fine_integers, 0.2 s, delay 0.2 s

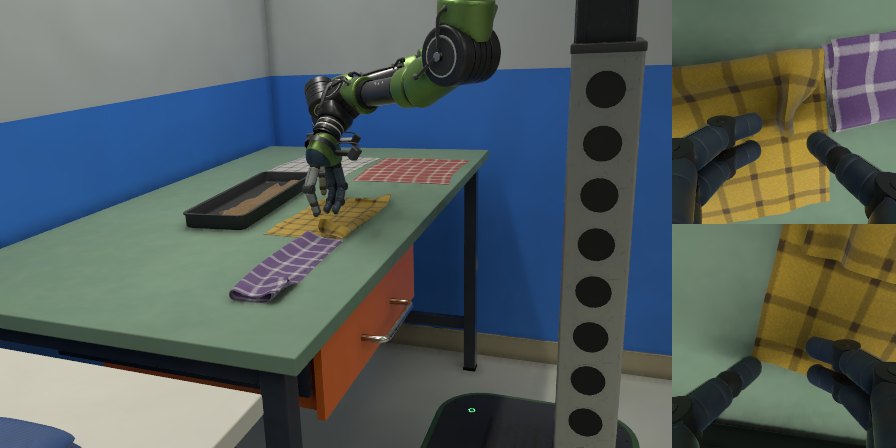R 506 -115 838, 0 0 -100, -35 94 0, 32, tips 0 -25 145, 12 24 147, -12 24 147. L 413 130 854, 0 14 -99, 24 96 14, 33, tips 0 26 146, 12 -24 146, -12 -24 147. Base. Camera -120 1336 1204, 37 -88 -28, -93 -37 -5
50602,-11498,83760,5519,-30922,70,3229,0,-2537,14530,1152,2395,14659,-1151,2410,14658,41288,13036,85379,-3783,-30903,-2169,3259,0,2564,14570,1151,-2401,14647,-1152,-2410,14676,0,0,0

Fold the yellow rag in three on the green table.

50615,-11494,83751,5518,-30920,71,3255,0,-2571,14537,1152,2349,14651,-1151,2476,14660,42048,13229,85425,-3852,-30903,-2104,3246,0,2601,14597,1151,-2465,14657,-1151,-2458,14695,-6,-4,-1
